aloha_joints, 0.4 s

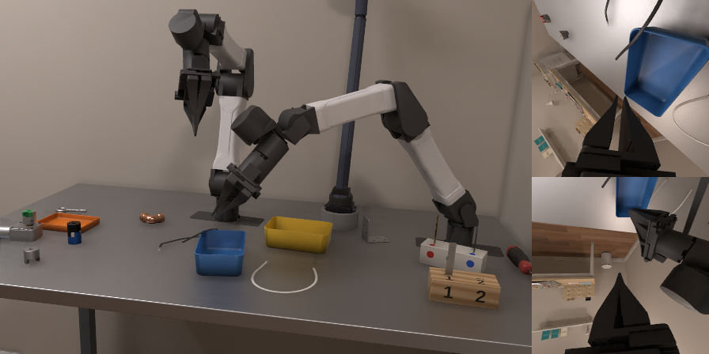R joints 1 -14 85 69 74 -24, 354 -266 284, 61 29 -74, -48 87 -5, 0. L joints 58 38 67 31 99 69, 365 -210 113, 50 -49 -72, -8 80 -60, 10. Camera 1321 158 434, -94 -26 -23, -28 96 3
[1.009, 0.665, 1.177, 0.541, 1.730, 1.199, 0.13, 0.009, -0.236, 1.483, 1.204, 1.284, -0.411, 0.00]

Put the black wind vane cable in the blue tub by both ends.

[1.023, 0.764, 1.017, 0.581, 1.711, 0.964, 0.33, -0.165, -0.342, 1.738, 1.093, 1.269, -0.425, 0.25]
